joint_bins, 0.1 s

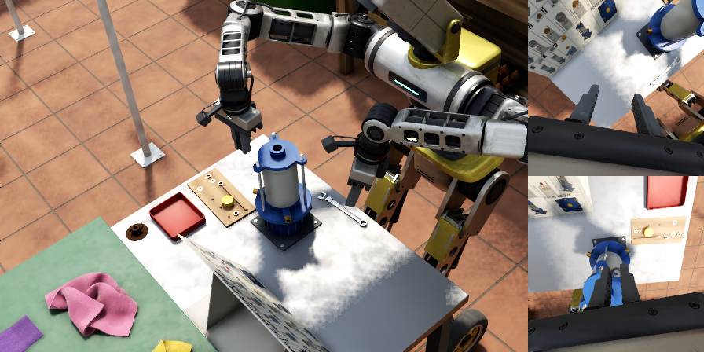R joints 110 39 -93 91 -75 99 45, 468 -180 321, 0 0 -100, 13 -99 0, 14. L joints 138 42 -117 116 -59 68 11, 388 114 337, 15 -21 -97, -80 -59 0, 50. Torso joints 383. Base. Camera 1080 853 1438, -38 -59 -71, -78 62 -10

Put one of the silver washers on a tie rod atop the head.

128 126 129 132 129 127 134 26 128 128 128 128 128 128 128 115 128 128 128 128
